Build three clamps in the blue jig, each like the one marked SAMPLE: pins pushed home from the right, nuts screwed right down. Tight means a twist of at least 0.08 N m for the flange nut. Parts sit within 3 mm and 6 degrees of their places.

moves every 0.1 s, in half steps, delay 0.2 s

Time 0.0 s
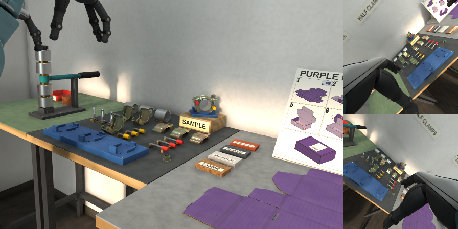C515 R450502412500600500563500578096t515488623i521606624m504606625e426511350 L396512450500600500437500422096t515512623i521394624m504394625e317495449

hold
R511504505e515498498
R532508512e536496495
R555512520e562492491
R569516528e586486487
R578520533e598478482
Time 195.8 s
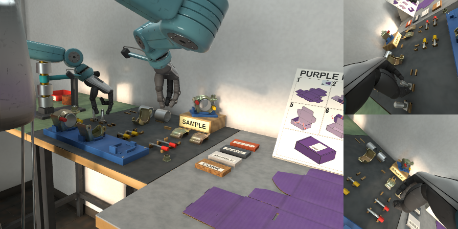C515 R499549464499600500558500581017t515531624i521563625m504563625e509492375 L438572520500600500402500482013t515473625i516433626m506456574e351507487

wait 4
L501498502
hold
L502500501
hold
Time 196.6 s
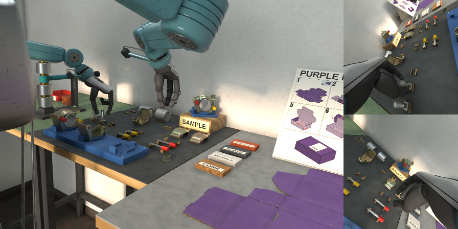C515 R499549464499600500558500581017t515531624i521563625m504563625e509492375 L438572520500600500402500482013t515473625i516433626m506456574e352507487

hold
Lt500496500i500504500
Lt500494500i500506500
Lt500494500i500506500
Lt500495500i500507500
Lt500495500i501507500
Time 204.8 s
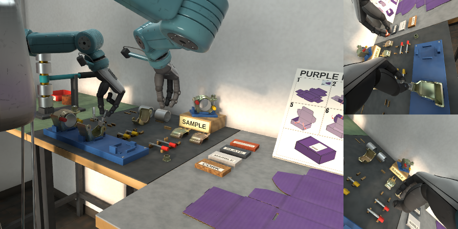C515 R499549464499600500558500581017t515531624i521563625m504563625e509492375 L452560473473596499405473483000t518464624i518444626m506455563e370508481

L502500499499500496500
L498500501496498493500
L492498506489496487500
L487500509484494481500
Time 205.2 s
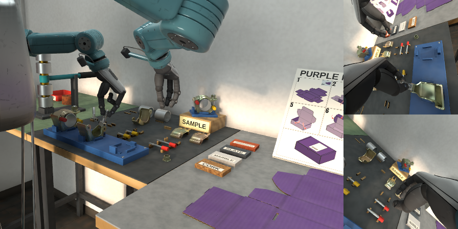C515 R499549464499600500558500581017t515531624i521563625m504563625e509492375 L452560473474597499405475483000t518464624i518444626m506455563e370508481

L485502511485492478500t502485495
L487502509485494478500
L492504506491496487500
L495508503
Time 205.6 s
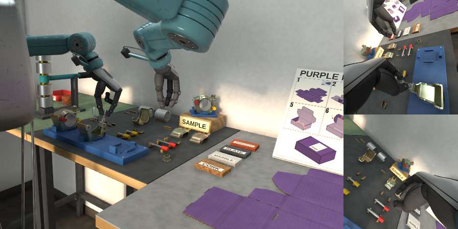C515 R499549464499600500558500581017t515531624i521563625m504563625e509492375 L451561474487599490403485481000t518464624i518444626m506455563e361511482

L498508499500500500500
L500506500
L499504502501500498500
L501502502503500497500
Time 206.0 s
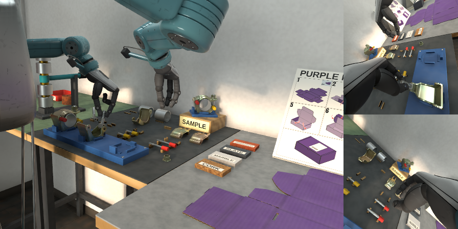C515 R499549464499600500558500581017t515531624i521563625m504563625e509492375 L450562474493599485403490480000t518464624i518444626m506455563e357513482

L497500497512500493500
L494498492520500487500
L491498487522500485500
L493502488520500487500
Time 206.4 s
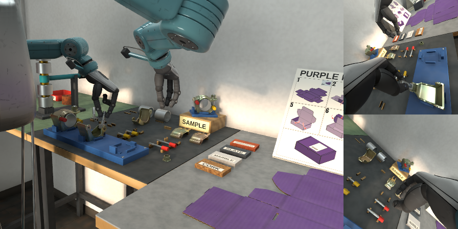C515 R499549464499600500558500581017t515531624i521563625m504563625e509492375 L450562475495599489402493480000t518464624i518444626m506455563e356513481

L494504490515500489500
L496504493508500492500
L497504497
L498504499502500499500
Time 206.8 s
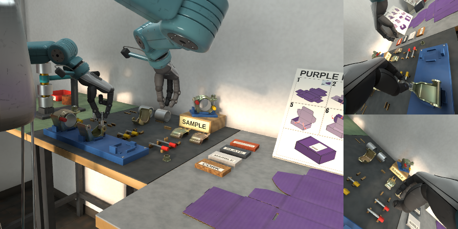C515 R499549464499600500558500581017t515531624i521563625m504563625e509492375 L449562473504600502402505480000t518464624i518444626m506455563e350517478

L500504500e501496504
hold
hold
hold
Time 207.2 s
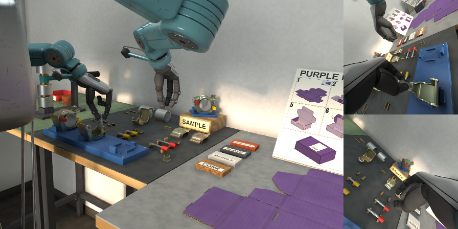C515 R499549464499600500558500581017t515531624i521563625m504563625e509492375 L448563472507600505402508480000t518464624i518444626m506455563e349517478

Rt500496500i500504500m500504500 Lt501492498i500509497
Lt499500500i500501500
Lt500501500i500499500
Lt500501500i500498500
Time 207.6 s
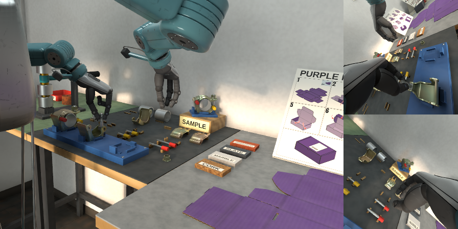C515 R499549464499600500558500581018t515530624i521563625m504564625e509492375 L448563472507600505402508480000t518464624i518444626m506455563e349517478

Lt500502500
Lt500502500i500497500
Lt499509499i499491499m500502503
Lt499508500m500501504
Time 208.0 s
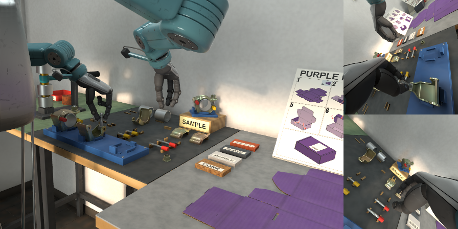C515 R499549464499600500558500581024t514527624i521566625m504567625e509492375 L448563473507600505402508480003t517466625i518442626m506455563e349517478

Lt499506500i498494499m500502508
Lt499501500m500501507
R492508506500502500500 L500486500m500500503
R479520517500506500500 L500464500m500500502
